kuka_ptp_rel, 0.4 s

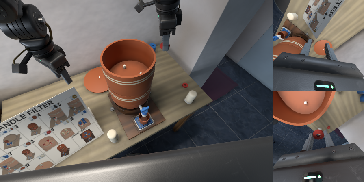R joints 128 13 -121 98 -73 33 -92, 519 -171 396, -2 -14 -99, 98 -18 0, 35. L joints 123 30 -118 120 -67 19 -43, 460 221 332, 0 1 -100, 64 76 0, 45. Torso joints 735. Base. Head -7 57. Camera 119 -9 717, 54 -7 -84, -13 -99 0

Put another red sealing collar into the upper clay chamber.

R: PTP_REL {A1 -3.42, A2 -9.30, A3 0.24, A4 -1.33, A5 5.87, A6 -1.32, A7 9.65}
R: GRIP(31.1)
L: PTP_REL {A1 -0.06, A2 -0.24, A3 0.02, A4 -0.22, A5 -0.02, A6 0.08, A7 0.01}
